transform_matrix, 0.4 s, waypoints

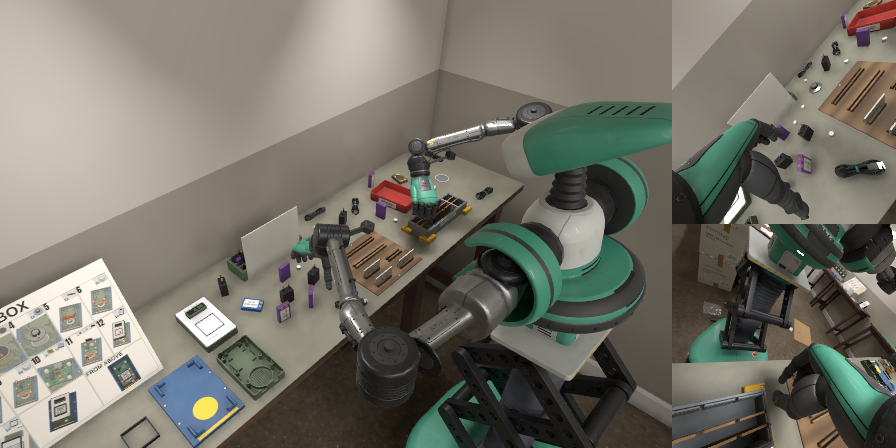R 451 -101 84, -4 1 -100, -83 55 4, 3, tips 15 34 124, 16 60 125, 7 43 72, -10 41 64, -22 40 58. L 459 328 143, 0 1 -100, -97 25 0, 96, tips 15 12 123, 21 -106 124, 4 -106 125, -13 -107 122, -28 -104 102. Base. Camera -204 863 964, 58 -52 -62, -67 -74 0
right matrix: -0.554 -0.831 -0.044 0.451 -0.832 0.554 0.012 -0.101 0.015 0.043 -0.999 0.084; gripper: 0.003; thumb: 0.015 0.034 0.124; index: 0.016 0.060 0.125; middle: 0.007 0.043 0.072; ring: -0.010 0.041 0.064; little: -0.022 0.040 0.058
left matrix: -0.252 -0.968 -0.002 0.459 -0.968 0.252 0.007 0.328 -0.006 0.003 -1.000 0.143; gripper: 0.096; thumb: 0.015 0.012 0.123; index: 0.021 -0.106 0.124; middle: 0.004 -0.106 0.125; ring: -0.013 -0.107 0.122; little: -0.028 -0.104 0.102
base: 0.000 0.000 0.000

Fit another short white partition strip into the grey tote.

right matrix: -0.048 -0.999 -0.012 0.428 -0.999 0.048 -0.007 -0.006 0.008 0.012 -1.000 0.092; thumb: 0.015 0.034 0.125; index: 0.015 0.060 0.125; middle: 0.007 0.043 0.074; ring: -0.010 0.040 0.066; little: -0.021 0.039 0.060
left matrix: -0.252 -0.968 -0.002 0.459 -0.968 0.252 0.006 0.329 -0.005 0.003 -1.000 0.144
